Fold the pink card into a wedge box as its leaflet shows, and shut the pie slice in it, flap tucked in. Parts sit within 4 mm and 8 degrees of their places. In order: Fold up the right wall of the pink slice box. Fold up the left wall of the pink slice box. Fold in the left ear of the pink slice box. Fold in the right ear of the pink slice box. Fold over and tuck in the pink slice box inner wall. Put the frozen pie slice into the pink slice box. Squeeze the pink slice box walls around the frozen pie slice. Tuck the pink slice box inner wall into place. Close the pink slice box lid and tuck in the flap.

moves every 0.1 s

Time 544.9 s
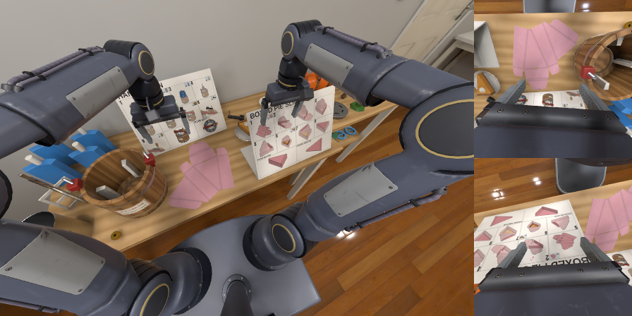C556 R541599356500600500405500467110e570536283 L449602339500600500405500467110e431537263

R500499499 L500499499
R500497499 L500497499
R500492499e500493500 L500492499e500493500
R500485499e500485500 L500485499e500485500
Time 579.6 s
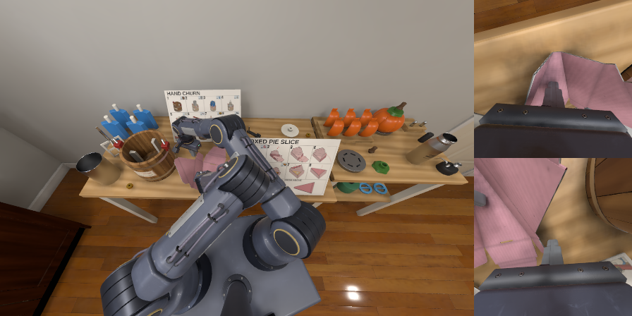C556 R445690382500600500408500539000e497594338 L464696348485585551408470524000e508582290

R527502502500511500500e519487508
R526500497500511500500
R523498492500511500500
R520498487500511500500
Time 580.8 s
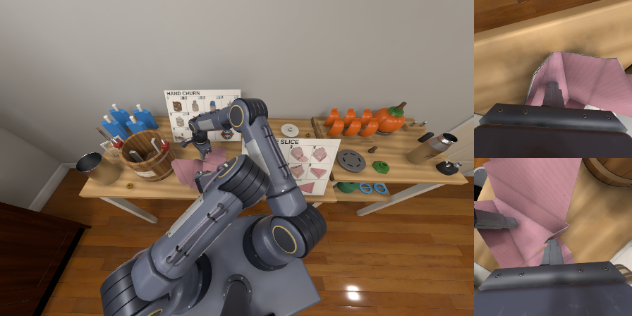C556 R457684375491599486436505577000e513582342 L464696348485585551408470524000e507582290

R518474509491511503500
R536490495491511502500
R548499487491512502500
R549500486491512502500
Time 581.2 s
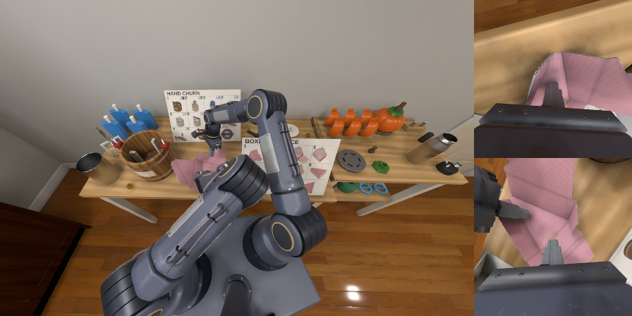C556 R472680373484596476450513585000e525577344 L464696348485585551408470524000e507582290

R547499486490512502500
R548500486490512501500
R548500486490512500500
R544503487490511500500
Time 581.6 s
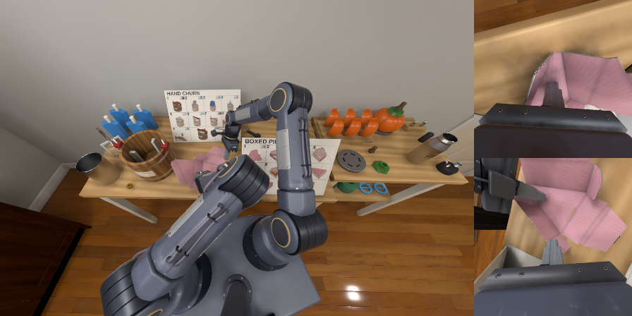C556 R492680367477591466465525590000e541573344 L464696348485585551408469524000e507582290

R534517490492511498500
R518530495495510496500
R498525503497509496500
R485512511498509496500
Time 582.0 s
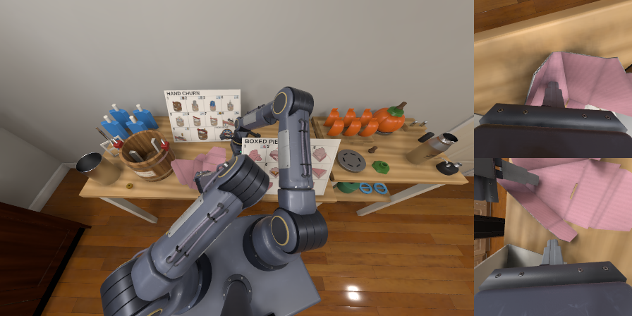C556 R497689367476590463479533592000e544578347 L464696348485585551408469524000e507582289

R477502513498508497500
R475500510499508496500
R476498504502508495500
R476497498504508493500
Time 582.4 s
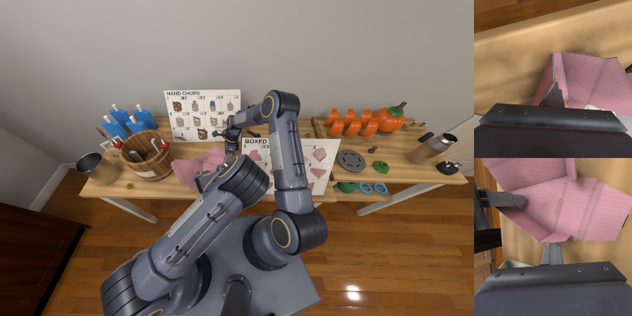C556 R488689371478591466492534594000e536581348 L464696348485585551408469524000e507582289

R479497493505508493500
R482497489506508493500
R486497487506509493500
R489498484505509494500
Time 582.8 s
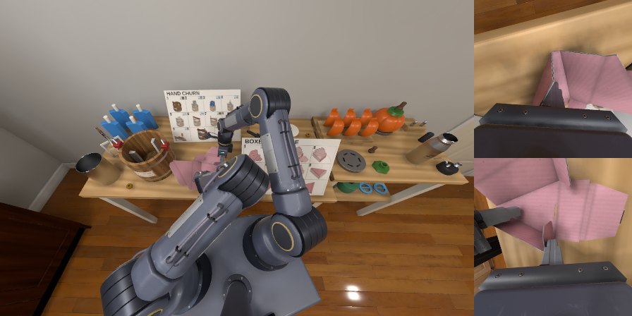C556 R483689369484596475506526596000e527575343 L463696348484585550408469523000e507582289

R491498486505508494500
R493496490505508495500
R499482500504509495500
R504470511504509495521
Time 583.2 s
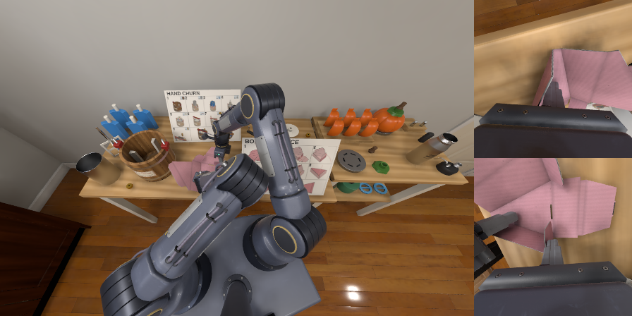C556 R483684368491599486521515597000e521568337 L464696348485585550408469524000e507581290

R499474527506506495500e497493494
R492491538507502495540e491510504 L501504502501500499500
R487504542507500495540e483524511
R486510542505500496540
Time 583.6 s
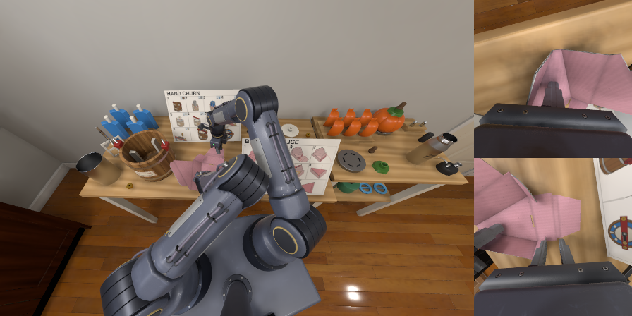C556 R480681384498600496525504597032e517570337 L464696348485585551408470524000e507582290

R488518540501500498535
R492523534498500500500
R496517520498500501500
hold
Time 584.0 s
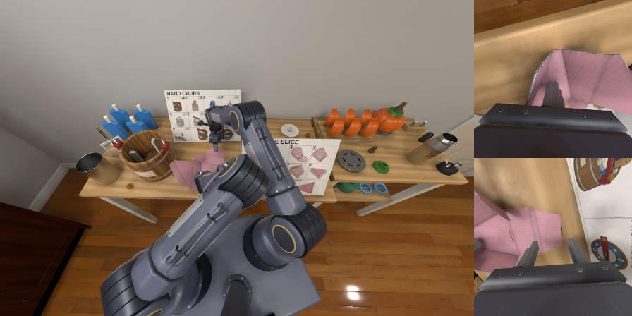C556 R477689396498600494525506597059e512586344 L464696348485585551408470524000e507582289

hold
R500499499
hold
Re506503504
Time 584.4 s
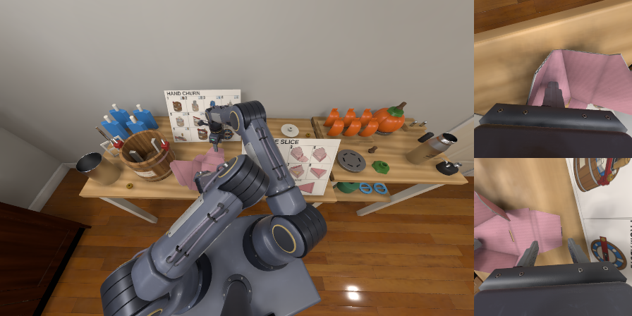C556 R477688396498600494525506597059e513587344 L464696348485585551408470524000e507582290

Re512504507
Re514505508
Re514504507
R496505498501499500500
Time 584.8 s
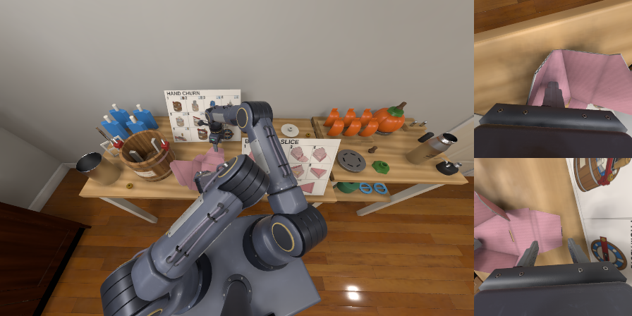C556 R477689396498600494525506597059e518588347 L464696348485585551408470524000e507582290

R490515497502497500500e497512503
R488522496502496499500e492517502
R494520497
R498514497
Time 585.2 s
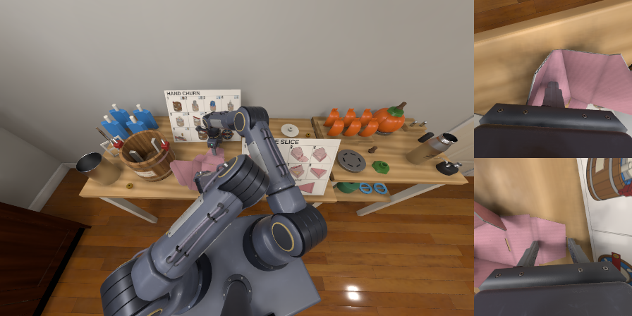C556 R474697395499600496521504598059e516593348 L464696348485585551408470524000e507582290

R500508497
R499505494
R498504490
R497504487
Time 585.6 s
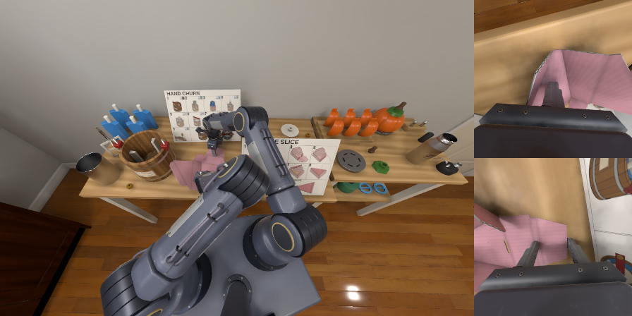C556 R473698394499600498521502598061e515593347 L464696348485585551408470524000e507582290

R497504486
R497504486
hold
L501504502
